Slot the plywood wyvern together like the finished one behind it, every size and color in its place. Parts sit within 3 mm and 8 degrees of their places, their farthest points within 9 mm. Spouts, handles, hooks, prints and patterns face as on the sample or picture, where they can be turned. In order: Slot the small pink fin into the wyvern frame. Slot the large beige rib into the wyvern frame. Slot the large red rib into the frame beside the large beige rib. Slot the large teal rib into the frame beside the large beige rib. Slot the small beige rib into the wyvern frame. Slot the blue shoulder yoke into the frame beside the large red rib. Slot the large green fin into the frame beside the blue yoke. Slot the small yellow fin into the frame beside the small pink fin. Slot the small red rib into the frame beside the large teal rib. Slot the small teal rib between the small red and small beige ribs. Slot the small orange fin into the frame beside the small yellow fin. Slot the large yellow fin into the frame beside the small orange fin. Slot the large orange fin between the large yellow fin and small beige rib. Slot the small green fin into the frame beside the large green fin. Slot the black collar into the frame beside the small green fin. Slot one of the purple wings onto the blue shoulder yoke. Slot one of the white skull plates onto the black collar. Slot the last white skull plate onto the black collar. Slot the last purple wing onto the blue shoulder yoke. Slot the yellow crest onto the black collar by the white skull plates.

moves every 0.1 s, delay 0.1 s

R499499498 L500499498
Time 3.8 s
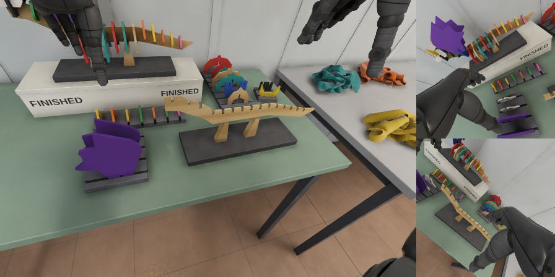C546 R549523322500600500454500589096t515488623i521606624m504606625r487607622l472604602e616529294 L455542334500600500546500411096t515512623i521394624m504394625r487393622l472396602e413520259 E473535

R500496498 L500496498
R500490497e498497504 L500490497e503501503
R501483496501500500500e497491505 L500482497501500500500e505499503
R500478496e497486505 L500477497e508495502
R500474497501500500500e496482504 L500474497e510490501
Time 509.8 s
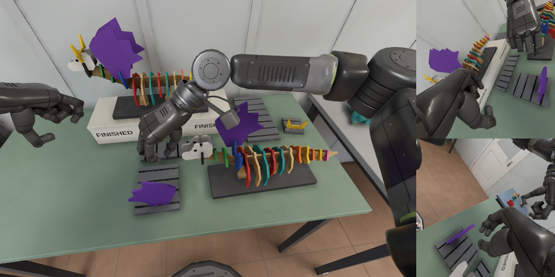C549 R473591316481598502420486442013t515533624i524561625m506560625r490540566l478539560e575549321 L425575319503600505448506415025t517480606i516426607m506456574r490460566l478461560e366535233 E492547

R493505493502481500500
R494505494502481500500e478507504
R494505494502480500500e478506503
R494506493502480501500e475506503
R494507493501480501500e475506502
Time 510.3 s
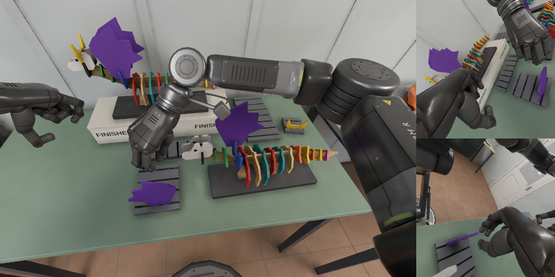C549 R469595313481598499446489417013t515533624i524561625m506560625r490540566l478539560e563553323 L425575319503600505448506415025t517480606i516426607m506456574r490460566l478461560e366535233 E492547

R495507495502481500500
R495507495502481500500
R495508495502480500500
R496509495502480500500
R497509496502481500500
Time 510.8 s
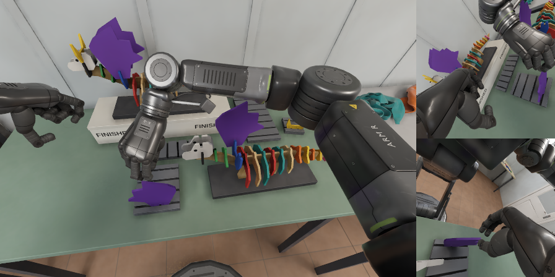C549 R466599310482598495479491403013t515533624i524561625m506560625r490540566l478539560e550556323 L425575319503600505448506415025t517480606i516426607m506456574r490460566l478461560e366535233 E492547

R498510496502481500500
R498510497502481500500e478502496
R499510498501484500500e480500497
R500509499501488500500
R501506499501493500500
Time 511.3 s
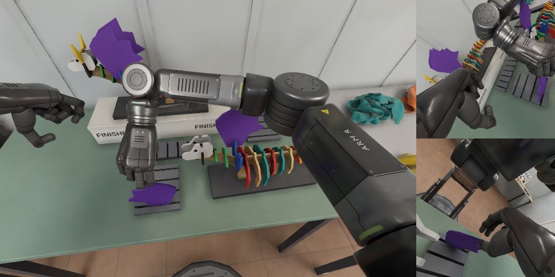C549 R464605309484598492511493401013t515533624i524561625m506560625r490540566l478539560e540558322 L426575319503600505448506415025t517480606i516426607m506456574r490460566l478461560e366535233 E492547

hold
hold
hold
R502505500
R503511501
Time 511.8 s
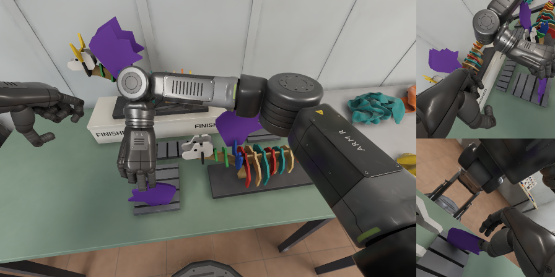C549 R464606309484598492515494401013t515533624i524561625m506560625r490540566l478539560e539558322 L426574319503600505448506415025t517480606i516426607m506456574r490460566l478461560e366535233 E492547

R503514501500501501500
R502512500t500502500i500498500m500497500
R501508499500500500500t500504500i500496500m500495500
R501504499t500504500m500495500
R501500499t500504500i500496500m500494500
